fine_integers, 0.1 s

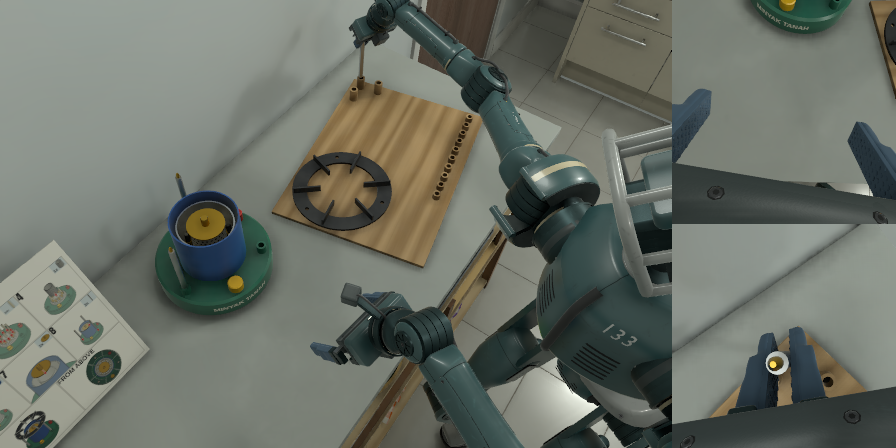R 91 -918 161, 10 -53 -85, -98 -18 0, 11. L 462 -143 260, 27 -59 -76, -91 -42 0, 110. Base. Camera 649 245 1127, -23 -54 -81, -93 37 2
9091,-91801,16136,20872,-17410,6050,1066,46184,-14252,26029,22252,-14137,8225,11000,0,0,0

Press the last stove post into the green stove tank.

11771,-88978,17847,21463,-16813,6228,0,46192,-14233,26016,22249,-14133,8224,11000,8,-5,-1
